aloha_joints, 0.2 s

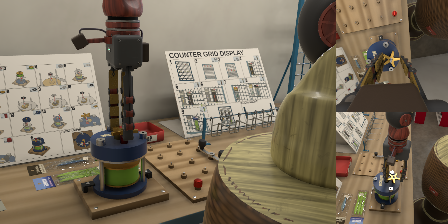R joints 14 -6 36 117 0 32 123, 404 -95 170, 0 0 -100, -68 74 0, 52. Torso joints 269. Camera 84 472 385, 36 -89 -28, -93 -38 2
[0.252, -0.107, 0.632, 2.049, 0.000, 0.561, 2.145, 0.39, 0.269]

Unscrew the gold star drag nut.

[0.252, -0.110, 0.632, 2.052, 0.001, 0.562, 1.953, 0.33, 0.269]
